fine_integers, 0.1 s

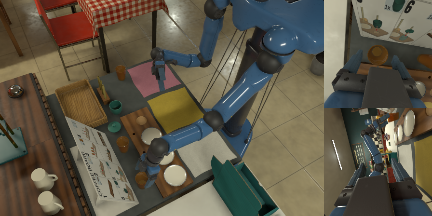R 455 -70 1000, 35 94 0, 0 0 -100, 76. L 747 299 893, 34 0 -94, 0 -100 0, 87. Base. Camera 949 785 2130, -30 -51 -81, -88 47 3
45524,-7034,100031,-15532,2744,-2787,7585,74669,29916,89287,30929,-54,5448,8700,0,0,0

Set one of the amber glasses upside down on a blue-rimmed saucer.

45520,-7038,100034,-15530,2742,-2787,7585,75133,29938,87811,30929,-50,5478,8700,-13,-1,4
